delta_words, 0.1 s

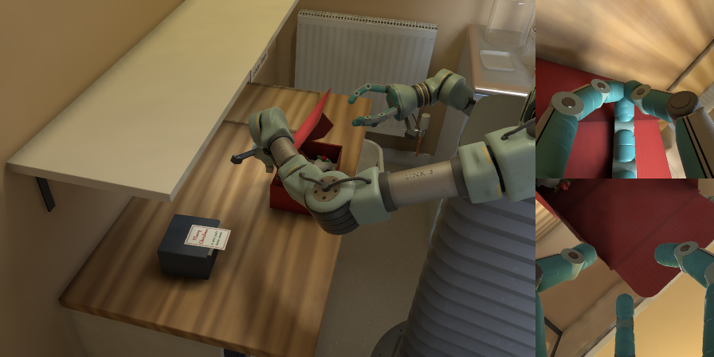R 233 692 1098, -96 22 -18, -15 -92 -36, 56, tips 0 -36 147, 32 19 147, -30 18 147. L 15 809 1061, 3 81 58, -80 -33 50, 0, tips 0 7 147, 6 -5 147, -7 -5 147. Base. Camera 886, 0 64 77, 100 -1 0

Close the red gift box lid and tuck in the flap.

R left 9 up 63 near 22 tipnear 9 ccw 5 tipleft 2 close 1t500500500i499499500m499500500 L right 0 tipaway 0t500496498i495502497m505503497 B500500500
